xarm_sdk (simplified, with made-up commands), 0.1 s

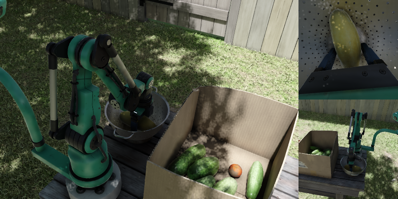R 236 12 41, 0 11 -99, 100 4 0, 61. Camera -300 -374 689, 64 42 -64, 55 -84 0
arm.set_servo_cartesian([236.2, 12.0, 40.9, 180.0, -6.3, 92.1])
arm.set_gripper_position(678)

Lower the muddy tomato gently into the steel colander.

arm.set_servo_cartesian([236.5, 9.7, 50.9, 180.0, -6.3, 92.1])
